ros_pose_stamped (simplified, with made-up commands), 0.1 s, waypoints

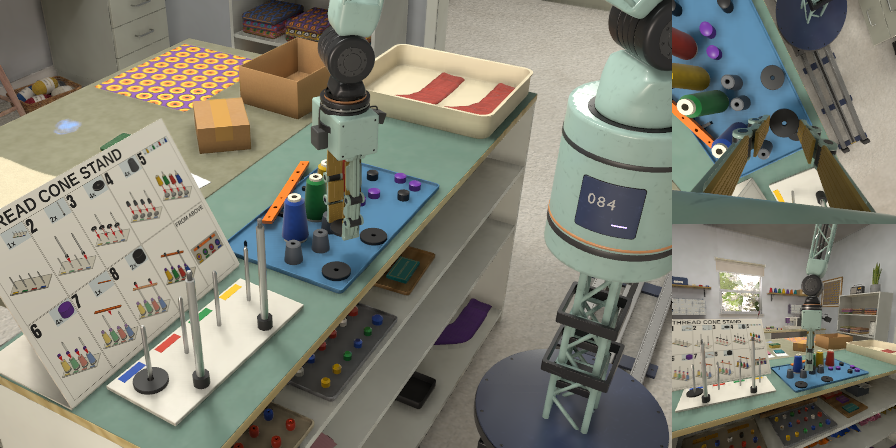R 449 -438 100, 0 0 -100, 57 82 0, 57. Base. Camera 1592 202 931, -73 -42 -54, -50 87 1
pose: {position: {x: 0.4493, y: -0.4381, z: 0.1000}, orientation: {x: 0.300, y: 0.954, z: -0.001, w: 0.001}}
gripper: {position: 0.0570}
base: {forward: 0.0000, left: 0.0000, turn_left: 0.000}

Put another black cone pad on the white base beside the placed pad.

pose: {position: {x: 0.5189, y: -0.4619, z: 0.1501}, orientation: {x: 0.108, y: 0.994, z: 0.001, w: 0.000}}
gripper: {position: 0.0515}
base: {forward: -0.0004, left: 0.0000, turn_left: 0.000}
